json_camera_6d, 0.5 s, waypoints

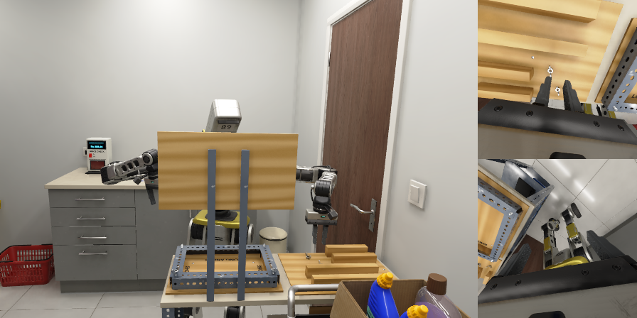R -334 192 1375, 16 96 24, -82 -1 58, 110. L 310 316 1220, -3 98 17, -100 -3 1, 24. Base. Camera 631, 3 -98 -17
{"right": {"position": [-0.334, 0.192, 1.375], "rotation": [-0.555, 0.289, -0.780, -0.817, -0.012, 0.577], "gripper": 0.110}, "left": {"position": [0.310, 0.316, 1.220], "rotation": [-0.014, 0.170, -0.985, -0.999, -0.034, 0.009], "gripper": 0.024}, "base": [0.000, 0.000, 0.000]}

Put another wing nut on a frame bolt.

{"right": {"position": [-0.334, 0.192, 1.375], "rotation": [-0.555, 0.288, -0.780, -0.817, -0.013, 0.577], "gripper": 0.110}, "left": {"position": [0.328, 0.361, 1.242], "rotation": [0.271, 0.170, -0.947, -0.962, 0.025, -0.271], "gripper": 0.024}, "base": [0.000, 0.000, 0.000]}
